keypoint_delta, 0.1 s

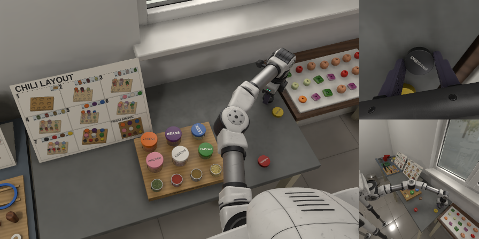R 392 1151 857, 0 100 1, 55 0 84, 45. Base. Camera 1165, 2 84 54, 100 -3 0

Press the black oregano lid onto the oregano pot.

R500500500507499510493500489 B500500500
